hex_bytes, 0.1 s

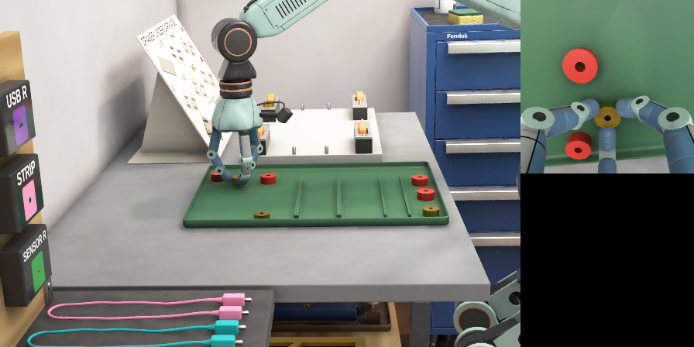R -58 453 1550, -1 100 -1, -66 -1 -75, 21, tips 0 -18 146, 16 9 146, -17 10 146. Base. Camera 1238, -1 28 96, 100 4 0

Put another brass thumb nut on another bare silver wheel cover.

79473077280A7FC666F4E800800800800800800800800800800800800
